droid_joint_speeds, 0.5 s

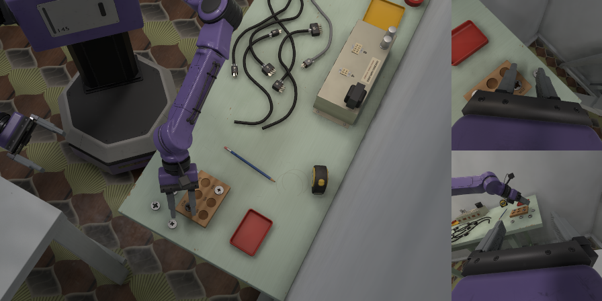R joints 129 84 42 134 97 -6 0, 502 -151 145, 67 74 -7, 73 -67 -14, 94. L joints 114 25 57 76 73 50 35, 725 133 66, 65 -10 -76, -15 -99 -1, 41. Torso joints 586. Camera 1107 116 1368, -36 12 -92, 28 96 1

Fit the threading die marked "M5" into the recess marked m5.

[0.00, 0.00, 0.00, 0.00, -0.01, 0.00, 0.01, 0.00, -0.14, -0.15, 0.06, -0.21, 0.11, -0.01, -0.19, 0.56, 0.000]
